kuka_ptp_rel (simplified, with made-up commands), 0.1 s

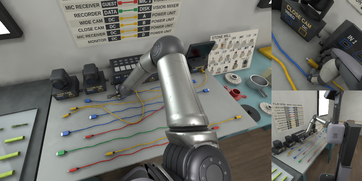R joints 117 29 12 101 23 25 -28, 546 -209 0, 7 19 -98, 94 -35 0, 14, tips 14 21 90, 14 58 91, 5 37 62, -8 34 56. Torso joints 825. Base. Head -35 52. Camera 113 -45 630, 50 -35 -79, -57 -82 0

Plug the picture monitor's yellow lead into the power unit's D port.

GRIP(12.6)
SET_thumb({thumb_x 0.1, thumb_y 2.1, thumb_z 0.0})
SET_index({index_x 0.2, index_y -2.0, index_z 0.1})
